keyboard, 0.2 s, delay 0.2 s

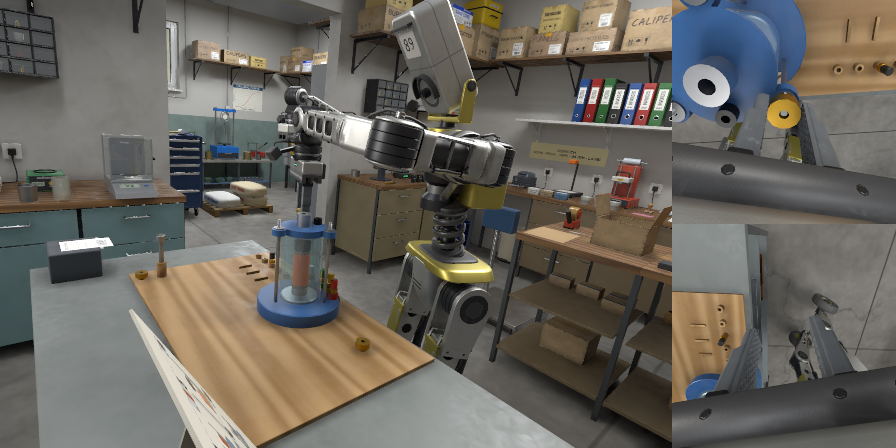R -134 151 1314, 0 100 0, 59 0 80, 47. L -61 216 903, 0 100 0, -35 0 94, 29. Base. Camera 1301, 2 26 96, 100 -9 0

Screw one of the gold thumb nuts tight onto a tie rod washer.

L> e23 x10
